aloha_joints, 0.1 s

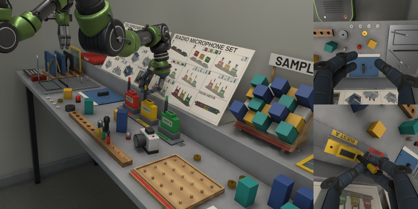R joints -26 24 69 -16 -91 -97, 546 36 138, -22 34 -91, -50 77 40, 0, tips 0 -9 145, 12 13 147, -12 2 144. L joints 24 -13 136 -34 -99 -133, 328 399 272, 0 -1 -100, 11 99 -1, 31, tips 0 25 145, 12 -23 147, -12 -24 146. Torso joints 824. Base. Camera -110 -848 501, 59 73 -36, 79 -60 8
[0.425, -0.222, 2.368, -0.592, -1.719, -2.322, 0.25, 0.000, 0.025, 0.145, 0.012, -0.023, 0.147, -0.012, -0.024, 0.146, -0.457, 0.420, 1.209, -0.280, -1.590, -1.698, 0.00, 0.000, -0.009, 0.145, 0.012, 0.013, 0.147, -0.012, 0.002, 0.144, 0.824, 0.000, 0.000, 0.000]

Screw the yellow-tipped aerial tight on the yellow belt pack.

[0.425, -0.222, 2.367, -0.592, -1.719, -2.322, 0.25, 0.000, 0.025, 0.145, 0.012, -0.023, 0.147, -0.012, -0.023, 0.146, -0.457, 0.369, 1.287, -0.251, -1.791, -1.080, 0.00, 0.000, 0.000, 0.140, 0.012, 0.002, 0.143, -0.012, 0.001, 0.143, 0.824, 0.000, 0.000, 0.000]
